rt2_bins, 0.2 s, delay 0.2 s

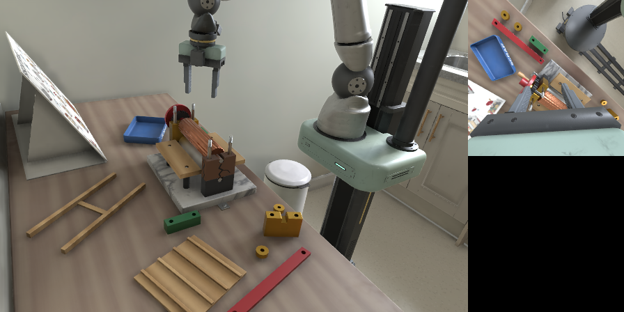R 460 -141 195, 0 0 -100, -70 71 0, 62. Base. Camera 851 637 506, -48 -72 -50, -86 51 8

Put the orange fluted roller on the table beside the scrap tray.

0 144 150 119 128 128 184 110 128 128 128
